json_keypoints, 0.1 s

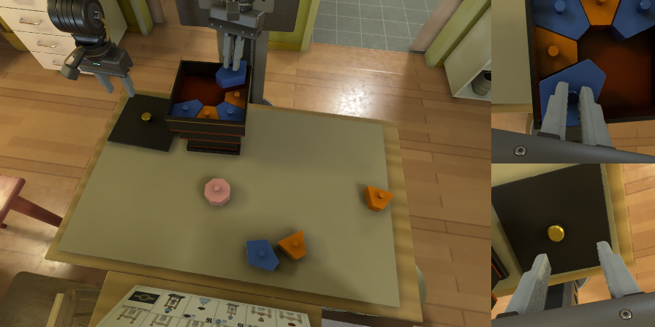R 414 -278 154, 0 0 -100, -11 -99 0, 50. L 375 13 230, 35 -10 -93, -27 -96 0, 12. Base. Camera 884 85 696, -46 -3 -89, -8 100 1
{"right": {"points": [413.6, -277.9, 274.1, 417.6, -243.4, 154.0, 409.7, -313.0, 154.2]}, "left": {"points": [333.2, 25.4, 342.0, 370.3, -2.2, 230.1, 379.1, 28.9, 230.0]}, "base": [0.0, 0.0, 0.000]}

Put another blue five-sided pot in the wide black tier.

{"right": {"points": [413.3, -277.6, 274.3, 417.4, -243.1, 154.2, 409.5, -312.6, 154.4]}, "left": {"points": [332.7, 26.2, 327.9, 370.3, 0.0, 216.0, 378.2, 28.2, 215.9]}}
